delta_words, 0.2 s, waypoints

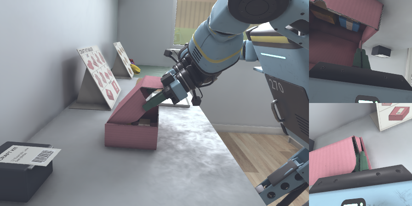R -2 206 917, -79 61 5, 11 7 99, 2. L -9 207 705, -79 61 -1, 7 7 -99, 2. Base. Camera 343, 2 27 96, 100 -6 0

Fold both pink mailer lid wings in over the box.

R right 10 down 24 away 2 tipaway 2 ccw 2 tipleft 10 open 10 L right 10 down 22 near 2 tipnear 1 cw 2 tipleft 10 close 2 B500500500
